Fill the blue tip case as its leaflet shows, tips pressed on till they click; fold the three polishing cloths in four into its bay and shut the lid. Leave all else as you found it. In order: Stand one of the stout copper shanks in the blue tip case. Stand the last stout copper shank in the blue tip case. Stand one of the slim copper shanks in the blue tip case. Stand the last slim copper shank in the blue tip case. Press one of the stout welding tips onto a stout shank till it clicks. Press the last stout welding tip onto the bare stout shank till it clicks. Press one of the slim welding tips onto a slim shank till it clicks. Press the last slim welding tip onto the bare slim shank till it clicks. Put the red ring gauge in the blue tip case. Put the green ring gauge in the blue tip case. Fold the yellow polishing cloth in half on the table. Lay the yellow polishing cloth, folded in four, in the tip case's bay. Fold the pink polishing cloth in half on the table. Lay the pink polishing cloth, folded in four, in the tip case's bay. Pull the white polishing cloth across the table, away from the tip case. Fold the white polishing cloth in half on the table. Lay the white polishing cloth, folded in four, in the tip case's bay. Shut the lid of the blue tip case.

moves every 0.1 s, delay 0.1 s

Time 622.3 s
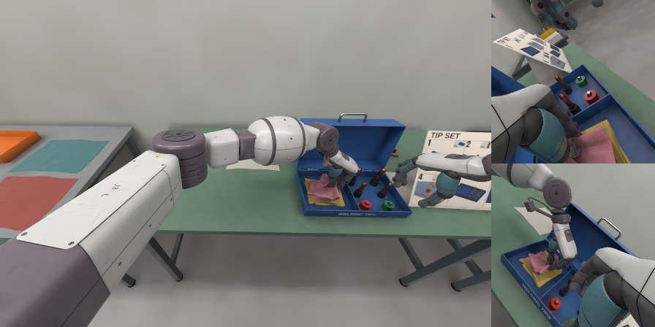C543 R620608335500600500470500595055t521520653i530595655m506596654e672552204 L591646372500600500400500500000t520453653i531436655m506436655e463572331 E500544

L502501500t501516500i498481501m500482500
L502501501i498486500m500490500
Lt500505500i499495499
L501501501i500500499m500500499
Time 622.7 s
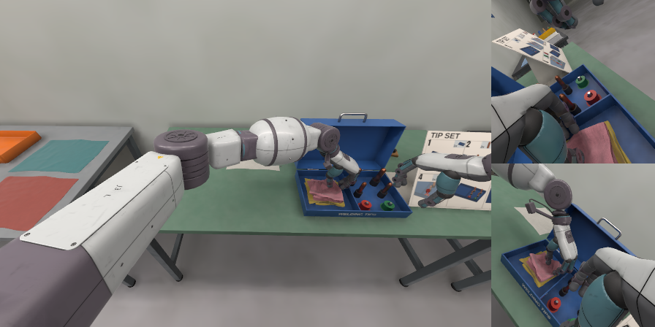C543 R620608335500600500470500595055t521520653i530595655m506596654e672552205 L592646372500600500400500501030t521467653i529417655m505417655e464573331 E500544

L501501501m500501500
hold
L501500501
L501500503501500500500
